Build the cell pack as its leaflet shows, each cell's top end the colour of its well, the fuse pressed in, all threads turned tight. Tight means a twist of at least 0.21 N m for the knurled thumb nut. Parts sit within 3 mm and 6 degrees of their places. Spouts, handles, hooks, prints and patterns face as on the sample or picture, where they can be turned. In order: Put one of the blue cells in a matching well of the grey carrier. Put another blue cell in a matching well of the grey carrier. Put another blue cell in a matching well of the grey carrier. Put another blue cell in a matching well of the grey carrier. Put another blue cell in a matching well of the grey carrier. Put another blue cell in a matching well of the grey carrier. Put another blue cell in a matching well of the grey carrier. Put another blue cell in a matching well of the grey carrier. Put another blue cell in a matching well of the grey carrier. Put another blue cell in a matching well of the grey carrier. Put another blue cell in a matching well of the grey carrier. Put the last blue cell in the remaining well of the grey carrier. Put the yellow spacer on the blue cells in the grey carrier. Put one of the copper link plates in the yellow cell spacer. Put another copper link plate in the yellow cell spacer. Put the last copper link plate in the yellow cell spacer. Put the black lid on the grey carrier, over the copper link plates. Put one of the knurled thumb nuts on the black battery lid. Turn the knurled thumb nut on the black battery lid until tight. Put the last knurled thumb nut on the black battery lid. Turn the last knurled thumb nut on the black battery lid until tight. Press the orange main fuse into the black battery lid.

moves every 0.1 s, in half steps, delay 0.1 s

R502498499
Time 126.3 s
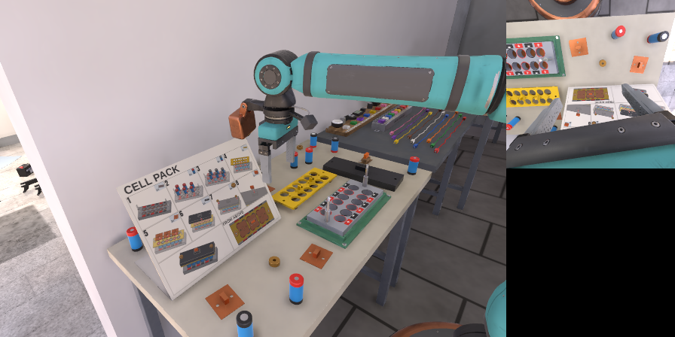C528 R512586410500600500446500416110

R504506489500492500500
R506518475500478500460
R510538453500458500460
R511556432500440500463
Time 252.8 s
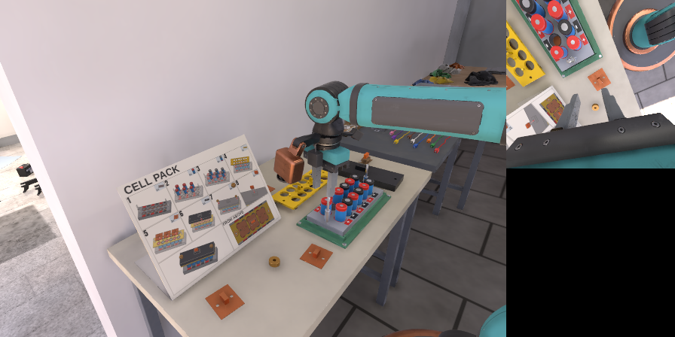C528 R537602410501600501552500414040

R416438412498522501500
R416436412498522501500
R416436412498522501500
R416436412498522501500
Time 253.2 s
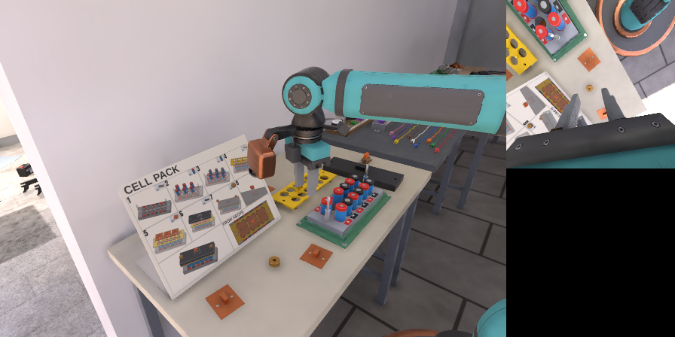C528 R522591396501600501540500408040

R418438411498522501500
R416438412498522501500
R416438412498522501500
R416436410498522501500
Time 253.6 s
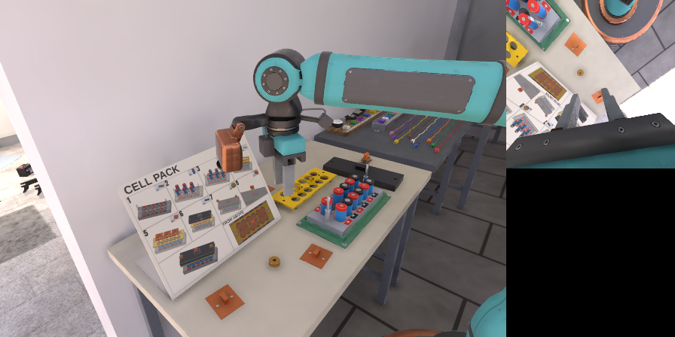C528 R510582383501600500529500404040

R416436410500522500500
R416436412500522500500
R419438413500522500500
R421442416498520501500
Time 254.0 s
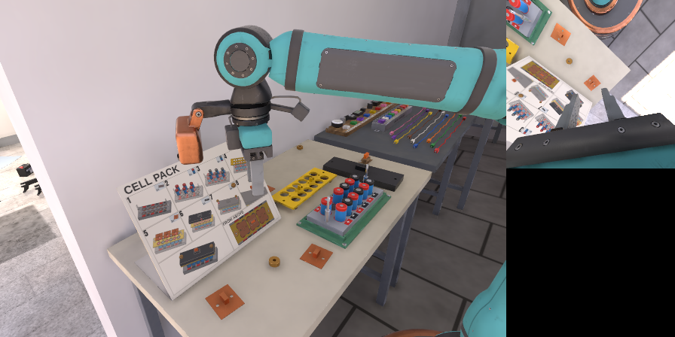C528 R495571368501600500517500401040

R432448426499518503500
R448460443498514501500
R468472462
R487486482498504501500
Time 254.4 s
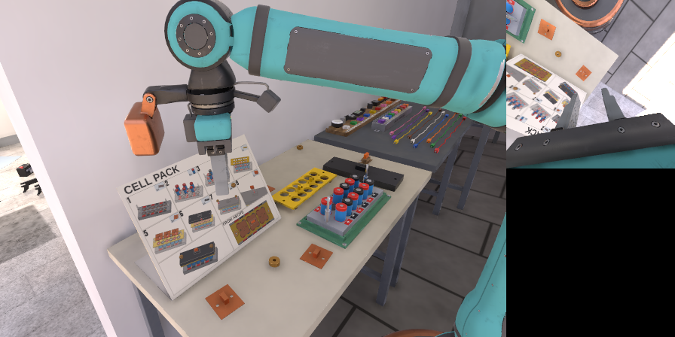C528 R483562355501600500506500400040

hold
hold
R503498501
hold
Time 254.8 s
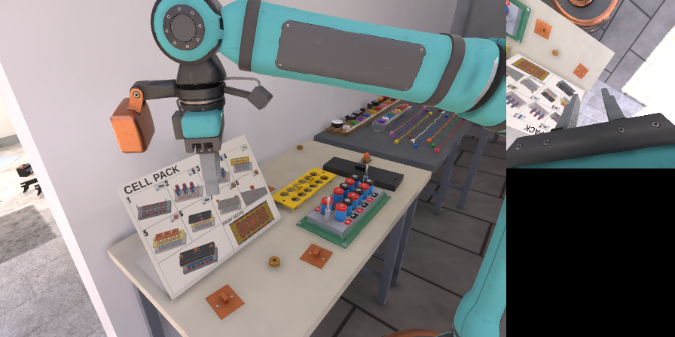C528 R481561353501600500504500400040

hold
hold
R505496502
hold
hold
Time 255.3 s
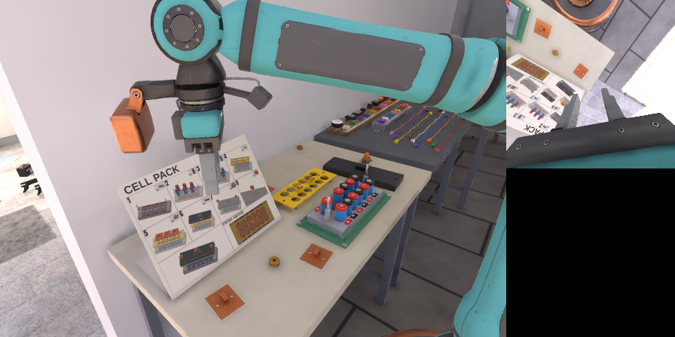C528 R481561353501600500504500400040

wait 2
B500501499
B499503497
B497506494
B495510490
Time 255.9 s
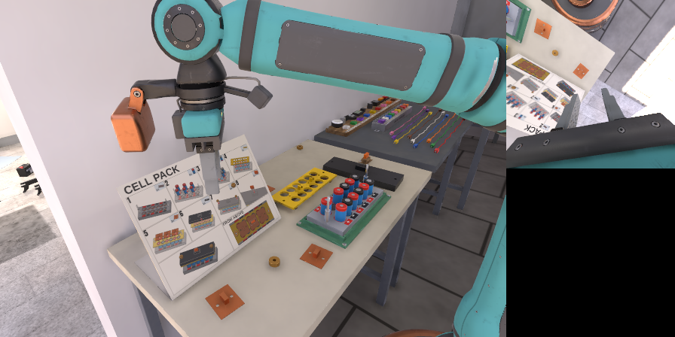C528 R481561354501600500503500400040

B493514486
B492518482
B491521479
B490524476
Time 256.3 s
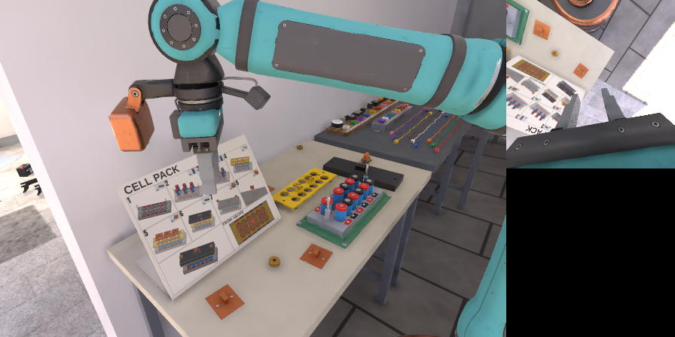C528 R480561353501600500500500400040

B488527473
B486531469
B485535466
B484538462
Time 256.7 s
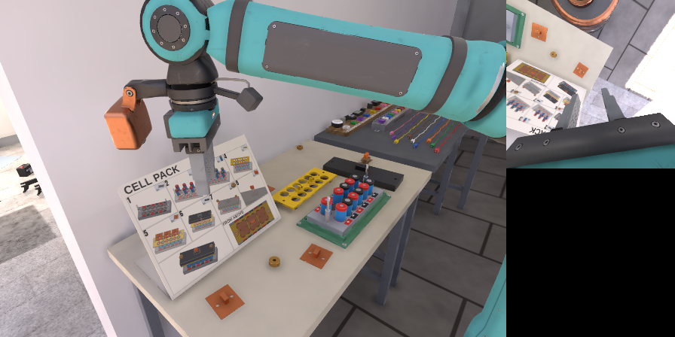C528 R477561353501600499491499400040

B483541459
B482544456
B481547454
B479549451
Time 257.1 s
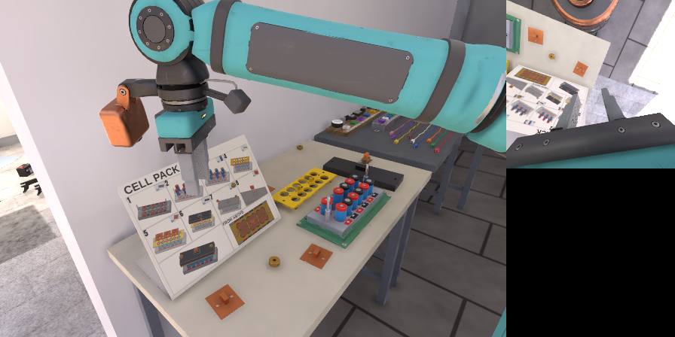C528 R474561353500600499480499402040

B478552448
B478555446
B477558443
B476560441
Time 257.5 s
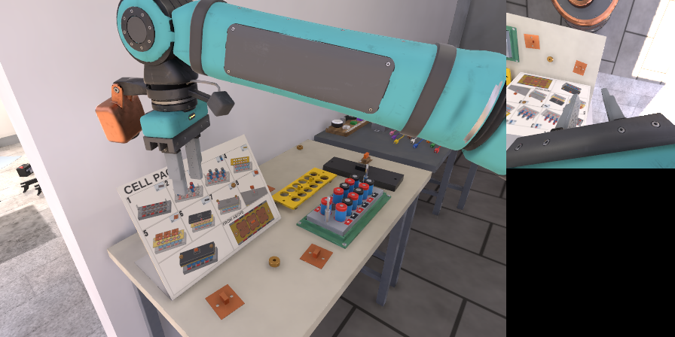C528 R469561354500600499466499406040

B475562438
B474564437
B474567435
B473569433
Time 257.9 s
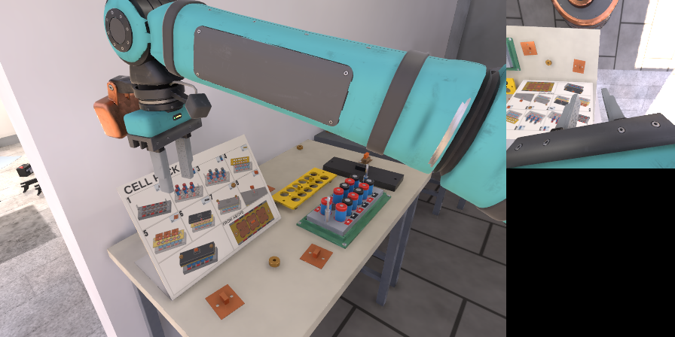C528 R464561356500600499450499414040

B473570431
B472571430
B472572429
B471574427
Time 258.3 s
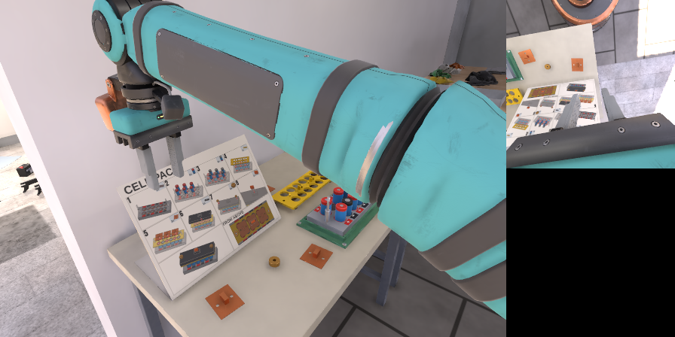C528 R459561359500600499434499425040

B471575426
B471576426
B471576426
B471576425
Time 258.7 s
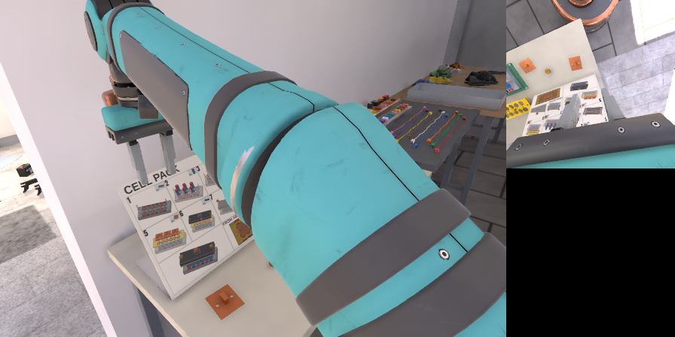C528 R454561363500600499420499440040

B470577424
B470577424
B470577424
B471577425
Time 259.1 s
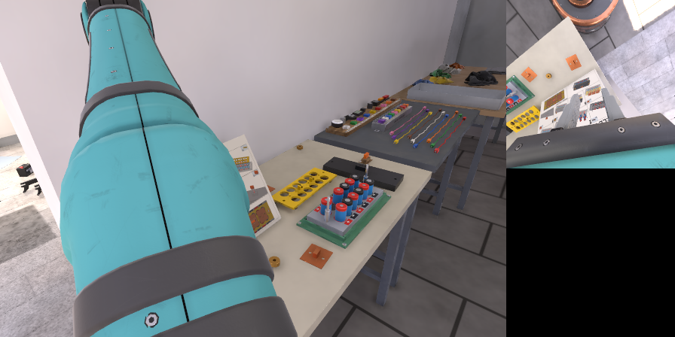C528 R450561368500600499409499459040

B471576425
B471575426
B471574427
B471574428
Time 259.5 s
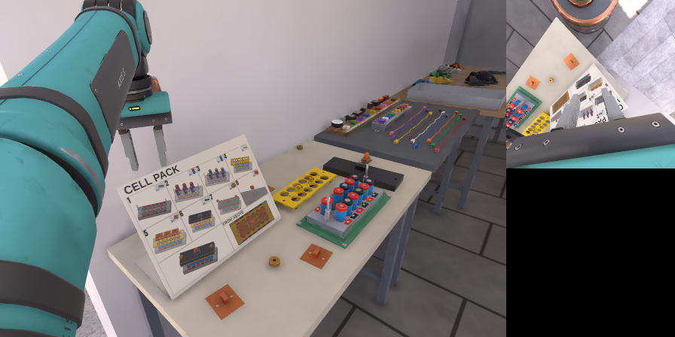C528 R448561374500600499402499479040

B472573429
B473571430
B473570431
B473568433
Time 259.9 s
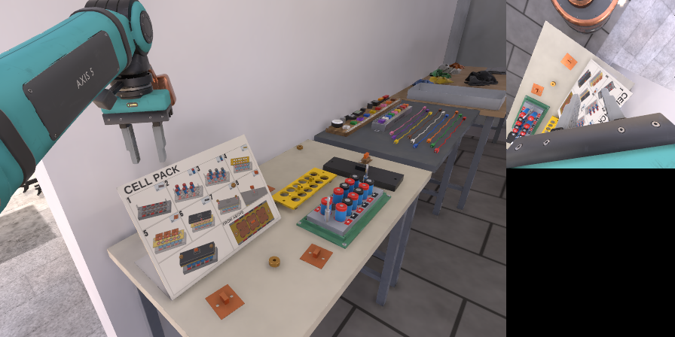C528 R446561380500600499400499496040

B474566435
B475564437
B475562439
B476560441
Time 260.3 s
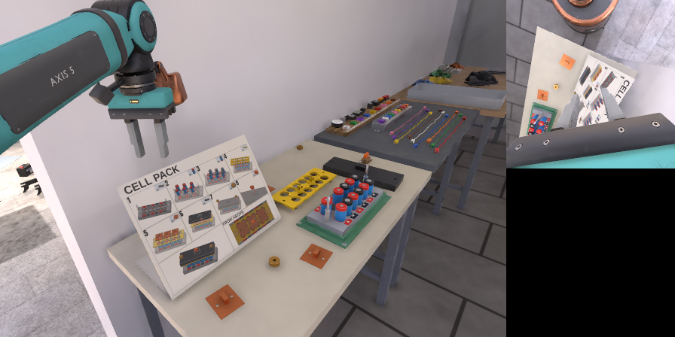C528 R446561386499600499401499514040

B477557443
B478555445
B478552448
B479550451
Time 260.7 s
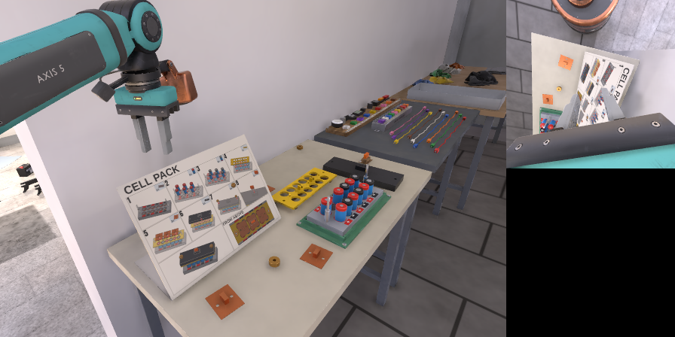C528 R447561391499600500405499532040

B481546454
B482543457
B483540460
B484538463
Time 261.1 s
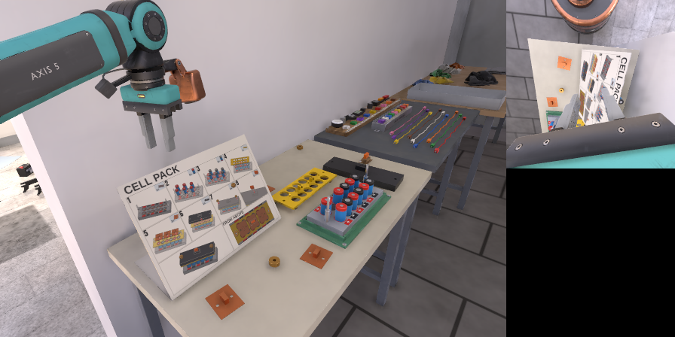C528 R448561395499600500410499544040

B486534466
B487531470
B488527473
B489524476
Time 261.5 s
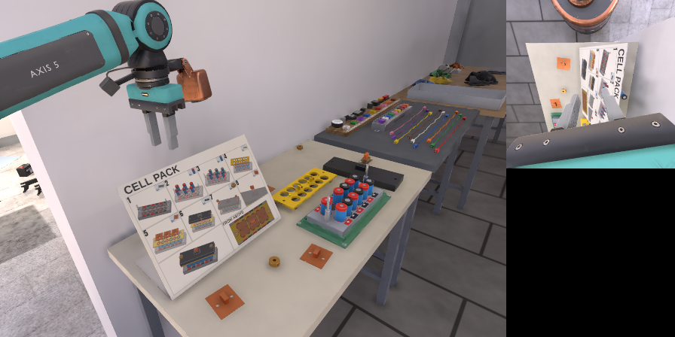C528 R449561397499600500415499552040

B491520479
B493517483
B494513487
B495510490
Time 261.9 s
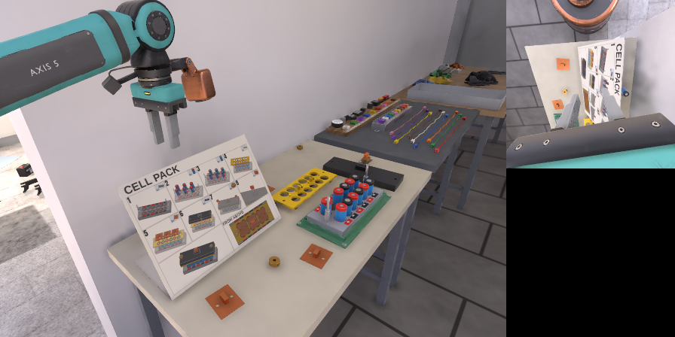C528 R450561399499600500418500557040

B497506494
hold
hold
hold
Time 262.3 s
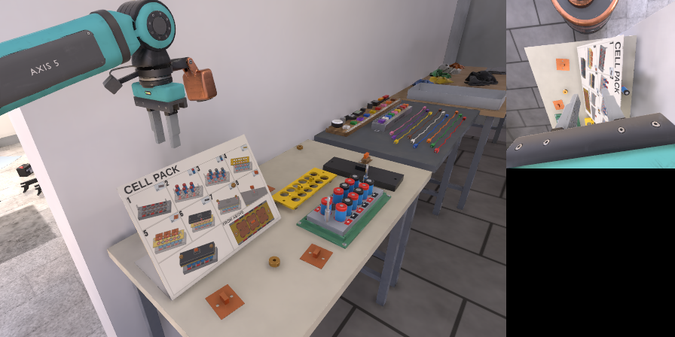C528 R450561399499600500418500558040

hold
R495484513
R493472535500500500512
R490468570
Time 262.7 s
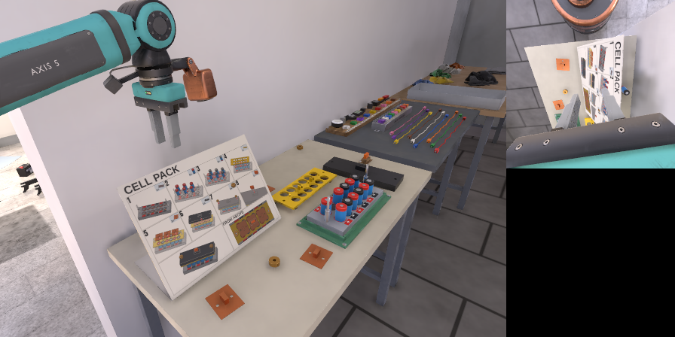C528 R450560400499600500418500558041

R486474598
R482482618
R480488628
R479496629
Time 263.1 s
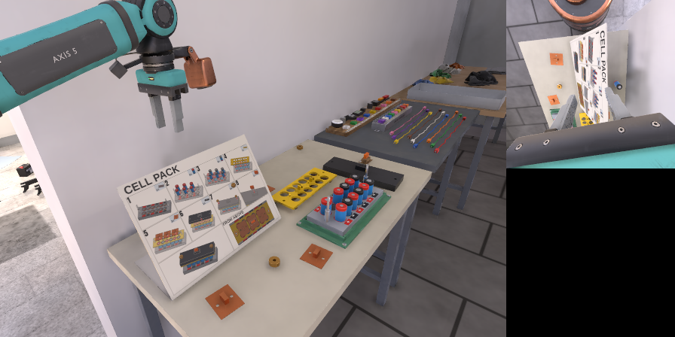C528 R448556417499600499418500558052

R479506629
R480526622
R482546613
R484572599
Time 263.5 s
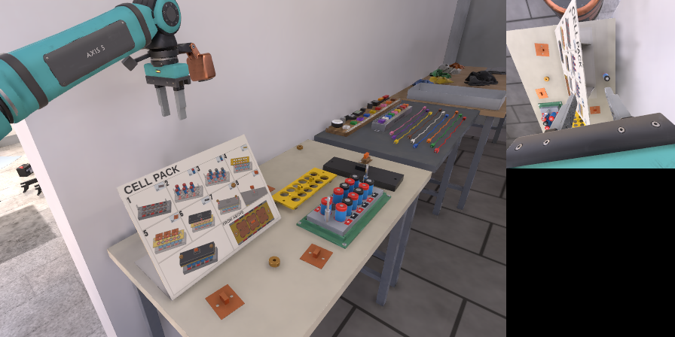C528 R445557437499600499418500558052

R486590585
R488608566
R490614552
R493618539
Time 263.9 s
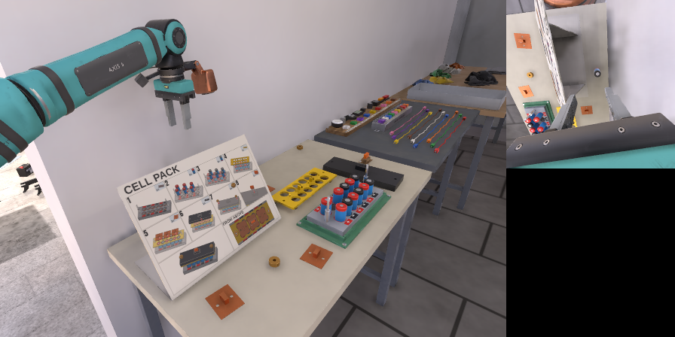C528 R443571453499600499418500558052

R494614529
R495608522
R496602515
R496598511
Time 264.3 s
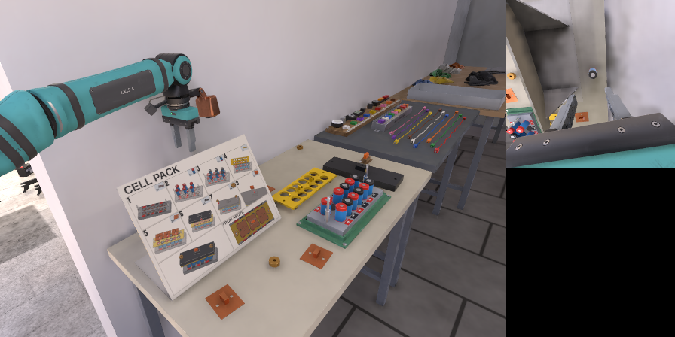C528 R443592459499600499418500558052

R497594508
R496590506
R497588504
R496586502
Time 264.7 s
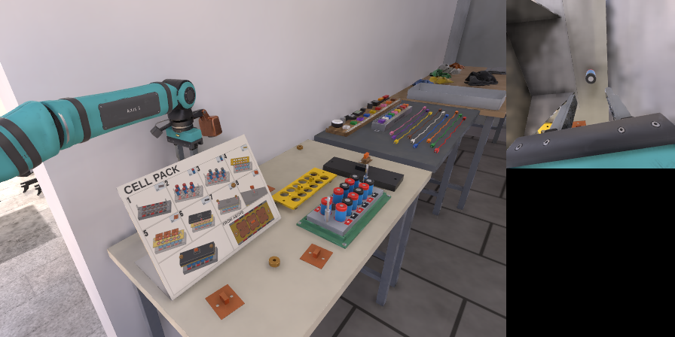C528 R442611461499600499418500558052

R498584501
R498572501
R499556498
R499532498
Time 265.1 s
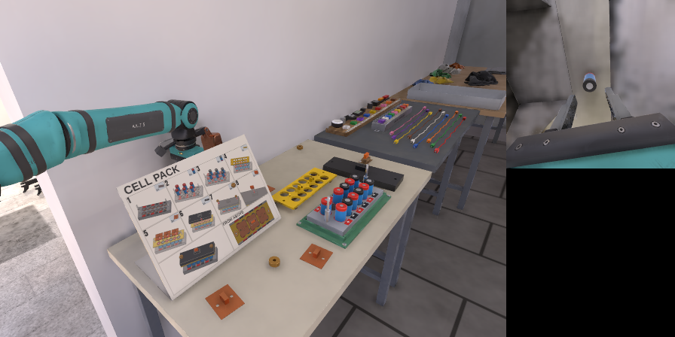C528 R442625462499600500418500558052

hold
hold
hold
R500516496
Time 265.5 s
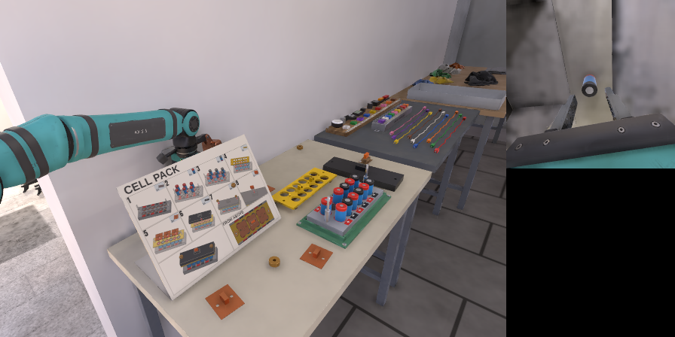C528 R442628462499600500418500558052

R500534496
R500548496
R500548496
R498538496
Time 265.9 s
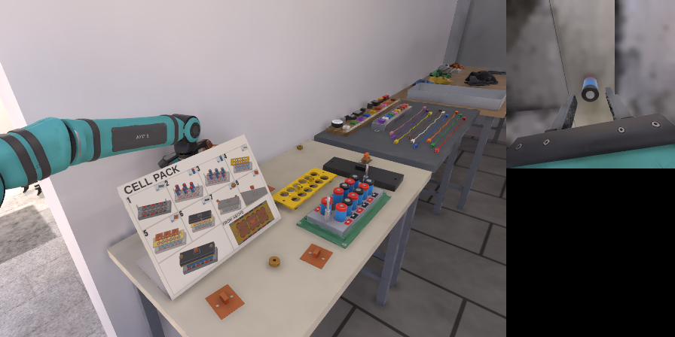C528 R443635461499600500418500558052

R499526498
R499514498
hold
hold
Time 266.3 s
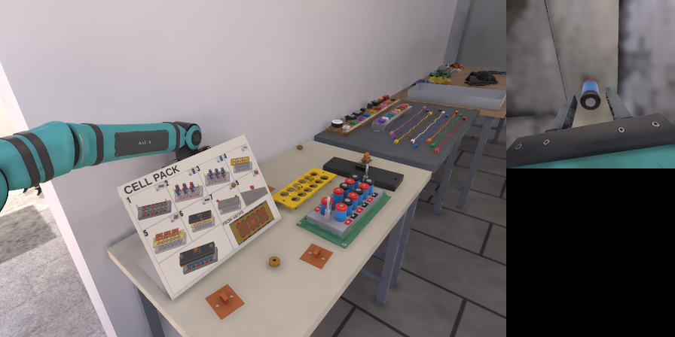C528 R443639461499600500418500558052

R499496498500500500460
R497496499500500500460
R497496499500500500462
hold
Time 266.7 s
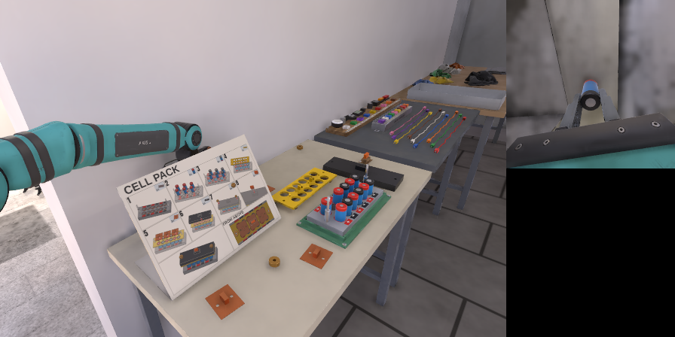C528 R443639461499600499418500558031

hold
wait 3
R498474496
R498450496
R500424496
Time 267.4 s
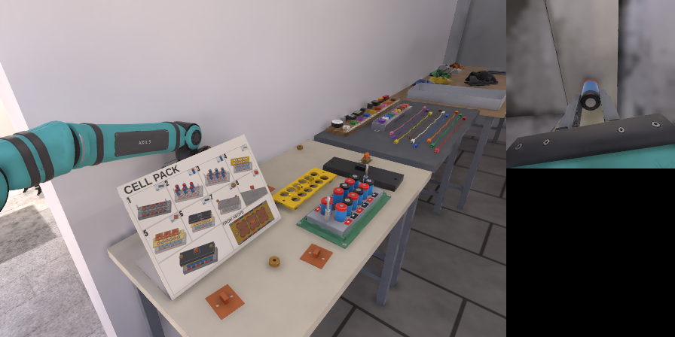C528 R443638461499600499418500558031

R500412496
R501404497
R500402496
R500398496
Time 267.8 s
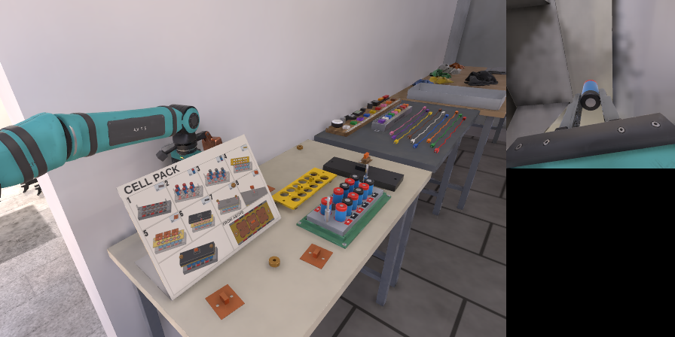C528 R443621461499600500418500558031

R501398493
R503396492
R502394490
R503390487
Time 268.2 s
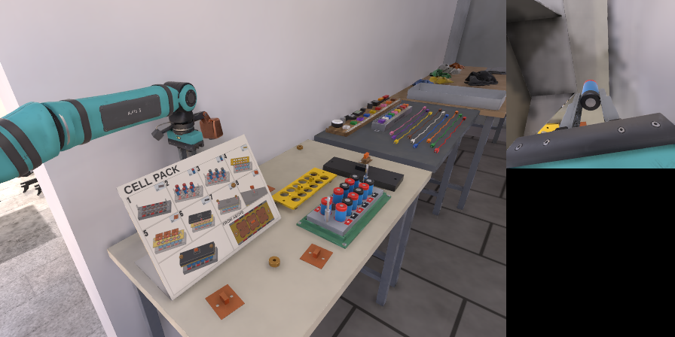C528 R443604460499600500418500558031

R504384485
R508376480
R510370475
R515368468
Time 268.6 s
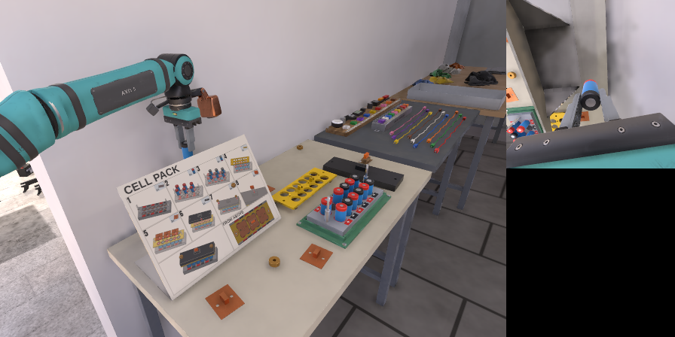C528 R445584457499600500418499558031

R517370458
R524378446
R532388433
R541410415
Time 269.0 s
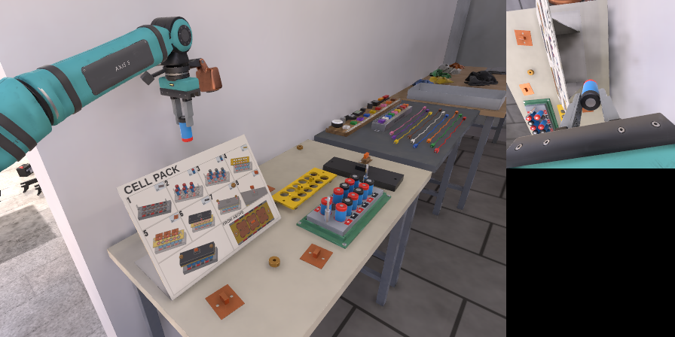C528 R448565451499600500418499558031

R551436399
R555466386
R559488380
R558504382
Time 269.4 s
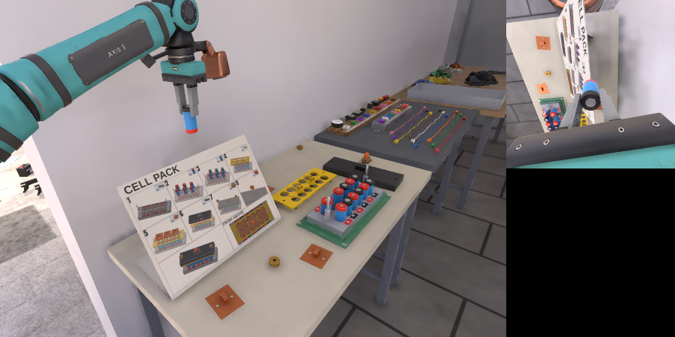C528 R458556432499600500418499558031

R553514389
R541522415
R525526443
R513520471
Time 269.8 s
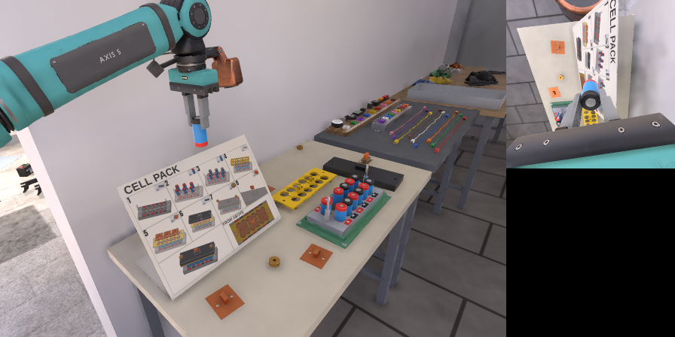C528 R465559416499600500418499558031

hold
hold
hold
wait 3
B501497503
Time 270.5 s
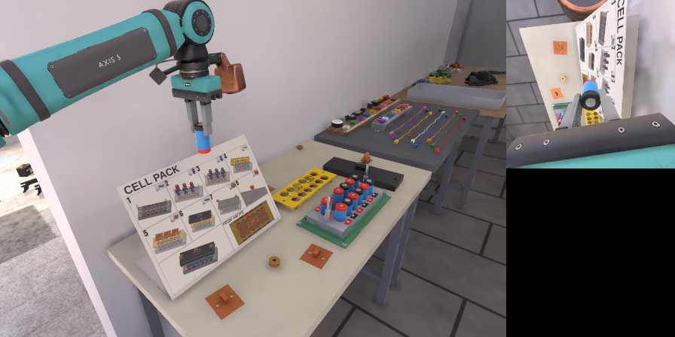C528 R466561415499600499418500558031

B503494506
B506490510
B508487512
B509483516
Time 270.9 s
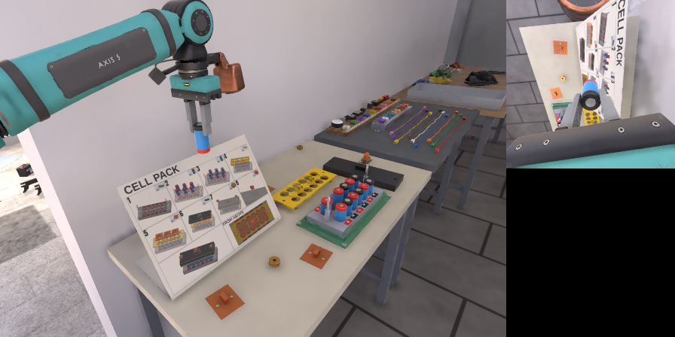C528 R466561415499600499417500556031

B510480519
B512477522
B515474525
B517471528
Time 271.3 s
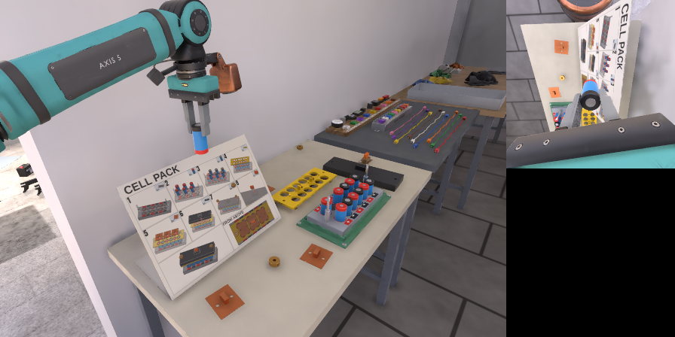C528 R465561414499600499414500552031

B519468531
B520465534
B521462537
B523459540
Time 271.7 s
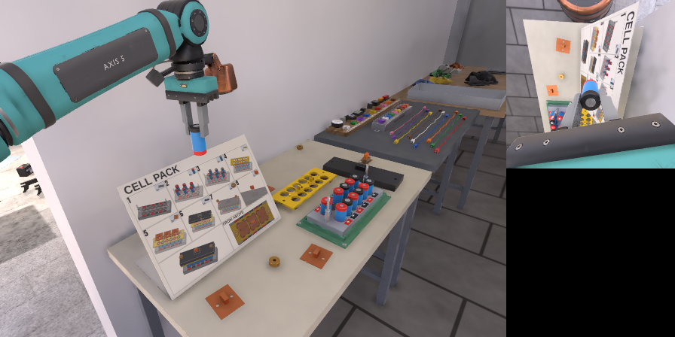C528 R464561412499600499409500542031

B525456542
B527454545
B529451547
B530449550
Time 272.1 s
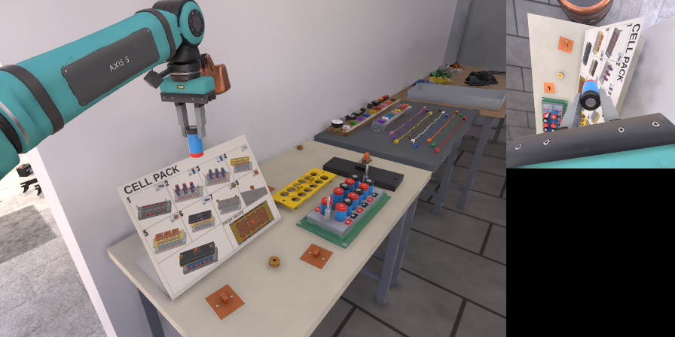C528 R462561409499600499405500531031

B531447552
B532445554
B534443556
B536441558
